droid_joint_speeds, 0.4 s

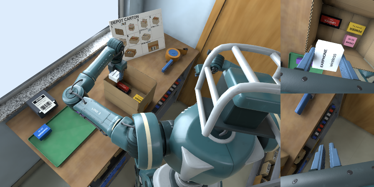R joints 66 50 -67 116 -123 90 61, 487 -208 220, 39 -2 -92, -2 -100 2, 12. L joints 77 48 -71 90 -99 100 -2, 508 274 236, -1 1 -100, -66 -75 0, 55. Torso joints 447. Base. Camera -160 312 1038, 55 -16 -82, -15 -98 9

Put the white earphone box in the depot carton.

[0.00, 0.00, 0.00, 0.00, 0.00, 0.00, 0.00, 0.89, 0.00, -0.03, 0.00, 0.00, -0.01, -0.01, -0.02, 0.57, 0.000, 0.000, 0.000, 0.000]
